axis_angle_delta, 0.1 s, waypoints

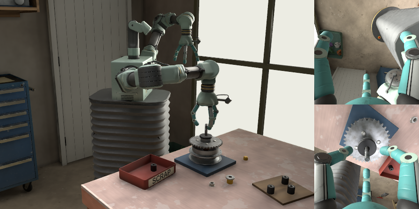R 434 -352 190, 0 0 -100, -64 -77 0, 65, tips 0 -41 147, 35 20 146, -35 20 146. L 290 248 398, 0 0 -100, 0 -100 0, 142, tips 0 82 147, 71 -41 147, -71 -41 147. Base. Camera 442 -1701 636, -16 95 -26, 99 17 0

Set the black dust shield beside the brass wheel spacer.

right position: 0.0 -0.1 -4.7; rotation: 0.24 -0.63 0.74 0.7; gripper: 6.6; thumb: 0.0 -0.1 0.0; index: 0.0 0.0 0.0; middle: 0.0 0.0 0.0
left position: 0.0 -0.1 0.0
base: 0.1 0.1 0.0
